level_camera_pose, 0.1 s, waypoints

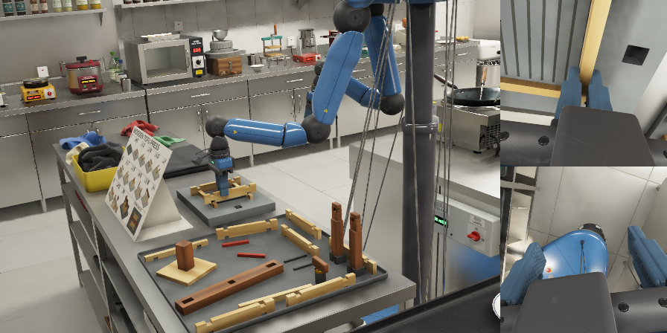R 231 558 2311, -21 97 15, 60 0 80, 94. L -137 645 1733, 0 100 0, 44 0 -90, 11. Base. Camera 719, -2 31 95, 100 7 0
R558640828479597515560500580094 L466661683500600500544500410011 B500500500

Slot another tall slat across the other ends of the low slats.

L466663683500600500544500410000 B500499500
